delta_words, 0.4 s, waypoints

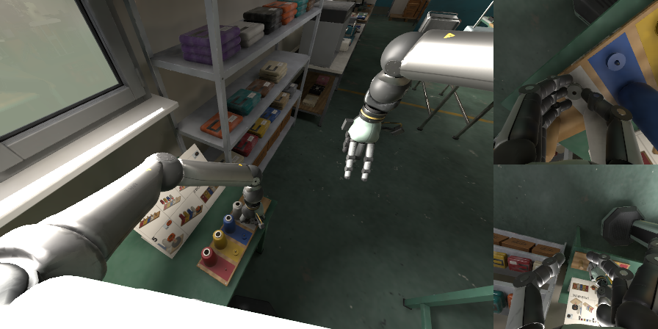R 334 428 423, 1 100 3, -16 3 -99, 34, tips 0 -27 145, 23 103 129, 0 25 147, -23 102 130. L 23 802 365, 0 100 0, -94 0 -34, 19, tips 0 17 144, 23 -13 145, 0 -20 147, -23 -12 145. Base. Camera 1649, 0 75 66, 100 0 0

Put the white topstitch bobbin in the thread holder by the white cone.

R right 0 open 1t500500500i500500500m500500500r500501499 L down 7 near 1 close 15t500492497i500500500m500512496r500500500 B500500500
